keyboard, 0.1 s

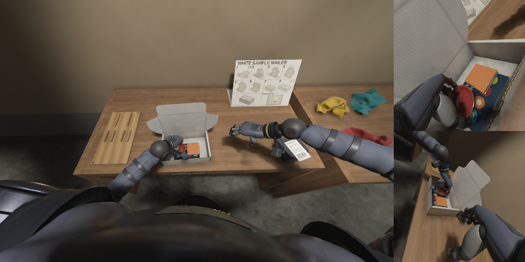R 203 548 296, -12 99 6, -86 -14 49, 72, tips 15 3 124, 21 90 126, 4 90 126, -12 92 121, -27 93 108. L -104 688 320, 0 100 0, -34 0 -94, 45, tips 15 -5 124, 15 -86 125, 6 -45 63, -10 -42 56, -22 -41 51. Base. Head 8 57. Camera 720, 0 84 54, 100 0 0

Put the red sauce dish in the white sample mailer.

R> x1 L> f1 x15
